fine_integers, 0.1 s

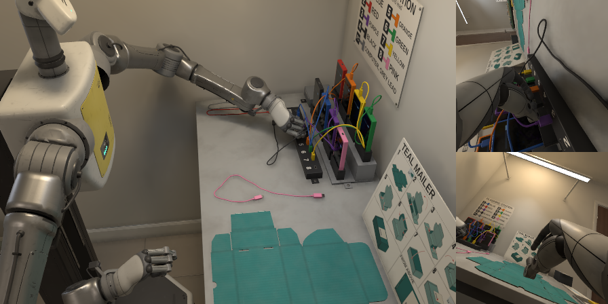R 276 -237 100, 84 31 -44, 47 -2 88, 9, tips 17 33 122, 18 68 124, 7 47 81, -11 44 71. L 730 302 56, 85 0 -53, -2 100 -3, 1, tips 18 -40 122, 19 -65 124, 7 -49 68, -12 -47 60. Base. Camera 398 -912 1025, 3 76 -65, 100 -8 -4
27587,-23724,9952,14775,17565,12449,893,1674,3259,12199,1803,6840,12378,716,4705,8060,-1066,4382,7149,72953,30163,5617,-428,21318,-221,52,1796,-4035,12249,1929,-6548,12435,718,-4867,6750,-1151,-4652,5981,0,0,0

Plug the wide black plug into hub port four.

27542,-23717,9940,14777,17563,12451,896,1691,3265,12201,1793,6827,12377,709,4708,8071,-1082,4398,7121,70622,30112,6709,-335,21330,-272,38,2095,-6636,10849,2429,-3648,10635,718,-4967,6550,-1151,-4752,5881,-9,-4,-2
